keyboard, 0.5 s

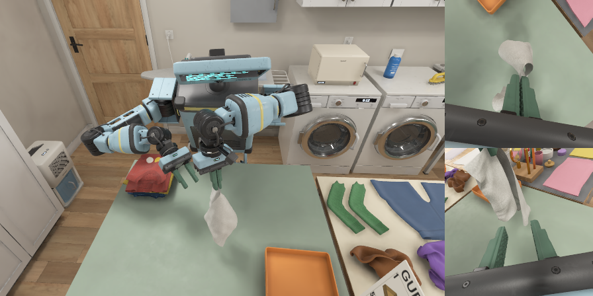R -122 645 620, 57 49 -66, -76 0 -65, 35. L -24 577 540, 9 98 -16, -88 0 -48, 2. Base. Camera 869, -1 62 78, 100 1 0

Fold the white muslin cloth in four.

L> x1
